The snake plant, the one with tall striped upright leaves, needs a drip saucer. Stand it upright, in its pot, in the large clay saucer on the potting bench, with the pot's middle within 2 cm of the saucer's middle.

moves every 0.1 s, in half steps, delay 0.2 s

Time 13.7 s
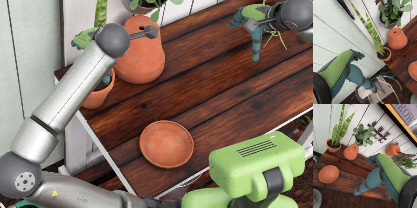C555 R587742474500600500459500591096t515488623i521606624m504606625r487607622l472604602e667740432 L496755458500600501542501409096t515512623i521394624m504394625r487393622l472396602e462742370

hold
R500506502 L496504502502498498500
R498514504498498504500 L492512506504496496500
R494528506494496508500 L483524513506494494500
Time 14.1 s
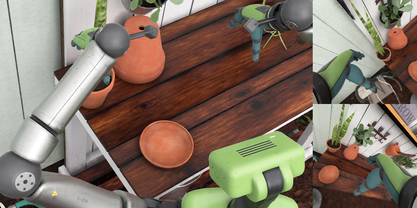C555 R587743474500600500458500591096t515488623i521606624m504606625r487607622l472604602e667741432 L496756458501600501543501410096t515512623i521394624m504394625r487393622l472396602e462742370

R492542508491494510500 L477536523509492490500
R487556513487492511500 L468548530513488487500
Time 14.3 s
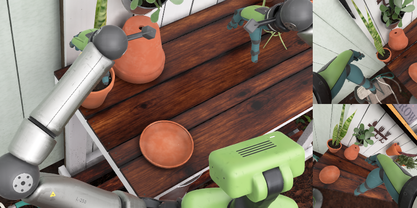C555 R587745475497600498457501590096t515488623i521606624m504606625r487607622l472604602e668743434 L494758459503600504545502411096t515512623i521394624m504394625r487393622l472396602e460744370

R485570517485492513500 L462560540517484483500
R483580519483492517500e525558529 L461568548519482481500
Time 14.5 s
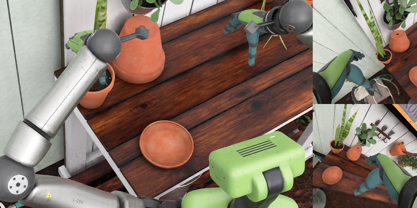C555 R585752476493600493454503589096t515488623i521606624m504606625r487607622l472604602e670747437 L491763463508599508549504413096t515512623i521394624m504394625r487393622l472396602e457749370

R481590521481490519500e524568531 L465574554521482479500
R481592521479488521500e520576531 L469574558523482479500
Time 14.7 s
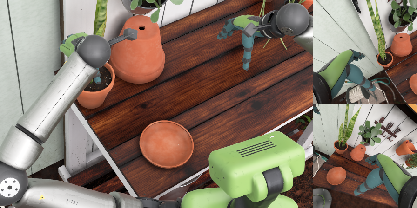C555 R583760478487598487451506587096t515488623i521606624m504606625r487607622l472604602e672754440 L487771468514598516555506417096t515512623i521394624m504394625r487393622l472396602e452756371

R479592521477490521500e517578529 L473576561523480481500
R479592523477492521500e513578527 L479576561523480481500
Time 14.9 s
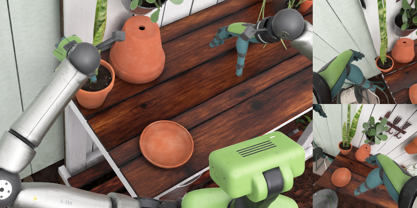C555 R580771480481596478447508584096t515488623i521606624m504606625r487607622l472604602e675762444 L483779475521594526561508421096t515512623i521394624m504394625r487393622l472396602e449764373

R479594523477492523500 L483580563523482481500
R477592521479492523500 L487582559523484481500
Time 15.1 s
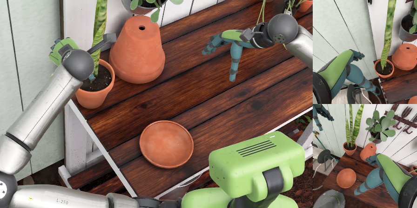C555 R578781482474592469444512582096t515488623i521606624m504606625r487607622l472604602e676771447 L481787483525590535568510427096t515512623i521394624m504394625r487393622l472396602e446771375

R475592521479494523500 L489586556523484481500
R475592521479496523500 L493588550525484481500
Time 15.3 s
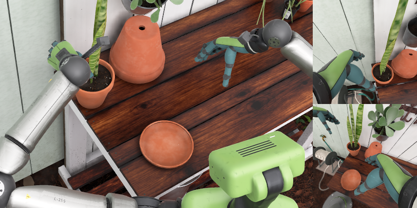C555 R575791484467586461440513579096t515488623i521606624m504606625r487607622l472604602e677780449 L480796490529585544573511432096t515512623i521394624m504394625r487393622l472396602e445776377

R475592521479496523500e496580508 L498590542527484481500
R471592521479498523500 L498594530527488479500
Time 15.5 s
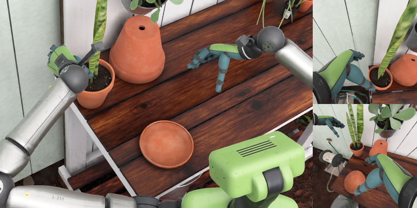C555 R572801486461579454437514577096t515488623i521606624m504606625r487607622l472604602e676790451 L479806496532578554577511438096t515512623i521394624m504394625r487393622l472396602e444781378

R469590520481500523500 L497592518527492479500
R467588520483502525500 L498588504529494477500
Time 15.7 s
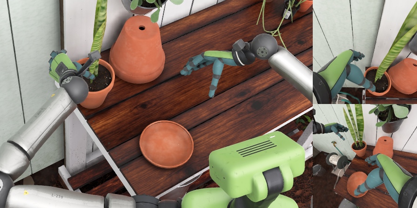C555 R569811488455572447435515575096t515488623i521606624m504606625r487607622l472604602e675799451 L479816500535570563581511443096t515512623i521394624m504394625r487393622l472396602e443787379

R465586524485504527500 L498582492527496477500
R461584526485506527500 L495576482527500475500e508628452
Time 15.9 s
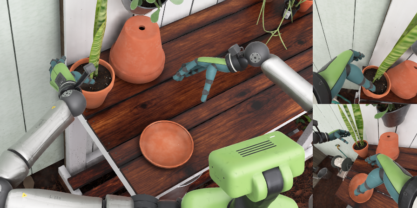C555 R565820490448563442434513574096t515488623i521606624m504606625r487607622l472604602e673809451 L479826501539559571583511446096t515512623i521394624m504394625r487393622l472396602e442796377

R457582528487510527500 L491572476527502475500
R454572530491512528500e461572488 L489562471525504477500
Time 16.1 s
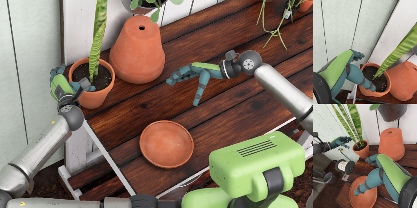C555 R560830493441554440434511574096t515488623i521606624m504606625r487607622l472604602e669819451 L479834499544548576584508446096t515512623i521394624m504394625r487393622l472396602e443810372

R452566532493512526500 L490556469523504475500
R456554530493512522500 L487546471519504479500
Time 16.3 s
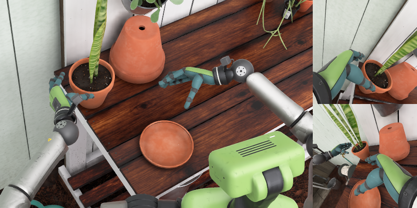C555 R555837496433545441436507577096t515488623i521606624m504606625r487607622l472604602e665827449 L478841496549537579584506446096t515512623i521394624m504394625r487393622l472396602e447826365

R463540526495512518500 L489534475515504483500
R471528521499510512500 L493522482511504487500
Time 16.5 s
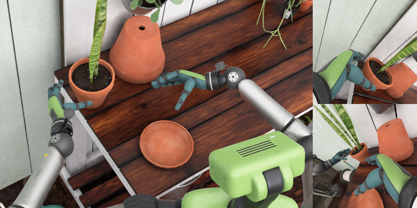C555 R549843499427537442439504579096t515488623i521606624m504606625r487607622l472604602e659834448 L477846493553526581583503445096t515512623i521394624m504394625r487393622l472396602e453837358

R479518515500506508500 L493516488509504490500
R488510509500504506500 L494508494504502494500
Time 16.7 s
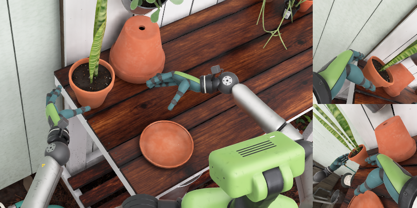C555 R546847502423533445442501582096t515488623i521606624m504606625r487607622l472604602e655837447 L476848491555520581583501444096t515512623i521394624m504394625r487393622l472396602e456842355

hold
hold
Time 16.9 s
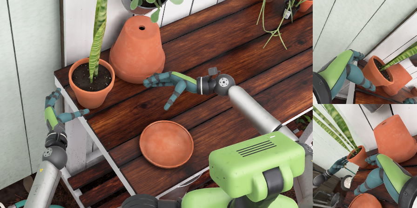C555 R544848503422531446443500582096t515488623i521606624m504606625r487607622l472604602e653839446 L475849490556517581582500443096t515512623i521394624m504394625r487393622l472396602e458844353

hold
Lt500501499i500498499
